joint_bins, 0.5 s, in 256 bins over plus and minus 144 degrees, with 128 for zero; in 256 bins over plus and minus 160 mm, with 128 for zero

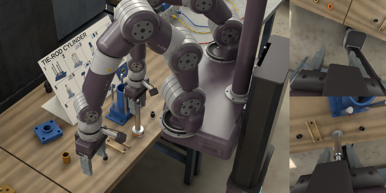R joints -33 38 31 109 4 3 38, 315 -24 148, -1 0 -100, -15 -99 1, 46. L joints 46 6 27 124 1 23 -46, 251 381 300, 0 -1 -100, 1 -100 1, 66. Torso joints 885. Base. Camera -247 1064 1321, 32 -66 -67, -90 -44 0

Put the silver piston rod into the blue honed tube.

128 129 128 127 128 128 128 16 128 128 128 128 128 128 128 180 128 128 128 128
